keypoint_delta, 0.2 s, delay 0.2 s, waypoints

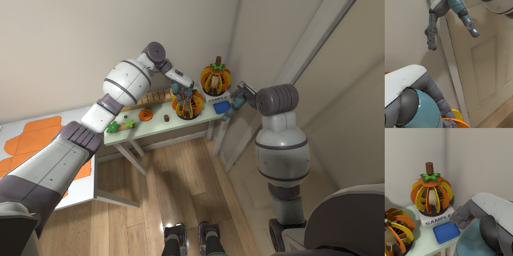R 164 546 433, -47 88 9, 41 12 91, 119, tips 21 -14 152, 30 130 154, 6 130 155. L -39 617 518, 4 95 -31, -100 5 1, 0, tips 22 -49 152, 25 -66 154, 9 -56 79. Base. Camera 758, 0 86 51, 100 0 0

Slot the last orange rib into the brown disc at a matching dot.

R501499500 L499506502502500498502500498t503484494i503515494m500501501 B501500500
